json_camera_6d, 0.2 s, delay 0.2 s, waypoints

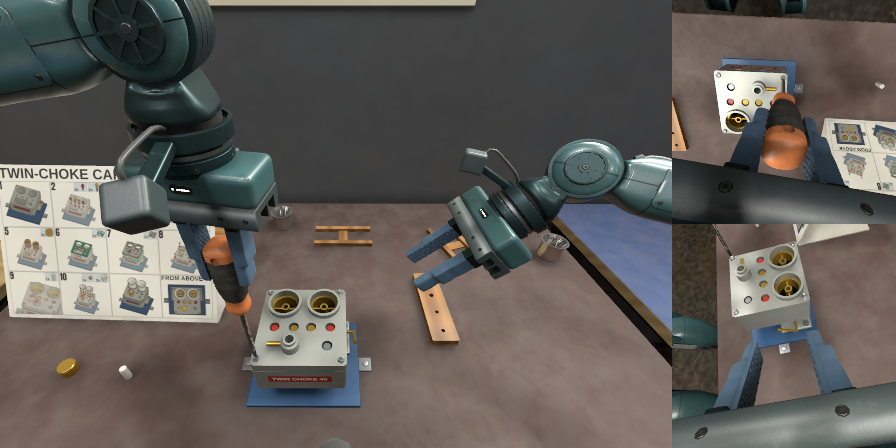R 117 60 420, -72 55 42, 0 -61 79, 43. L -110 45 308, 0 80 60, -98 -12 15, 31. Base. Head 0 37. Camera 519, 0 -80 -60
{"right": {"position": [0.117, 0.060, 0.420], "rotation": [-0.698, -0.567, -0.437, -0.002, -0.609, 0.793], "gripper": 0.043}, "left": {"position": [-0.110, 0.045, 0.308], "rotation": [-0.191, 0.593, -0.782, -0.982, -0.117, 0.151], "gripper": 0.031}, "base": [0.000, 0.000, 0.000], "head": [-0.002, 0.646]}

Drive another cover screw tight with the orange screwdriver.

{"right": {"position": [0.117, 0.059, 0.420], "rotation": [-0.704, -0.562, -0.434, -0.003, -0.609, 0.793], "gripper": 0.043}, "left": {"position": [-0.109, 0.046, 0.308], "rotation": [0.313, 0.573, -0.757, -0.950, 0.187, -0.251], "gripper": 0.000}, "base": [0.000, 0.000, 0.001], "head": [-0.002, 0.646]}
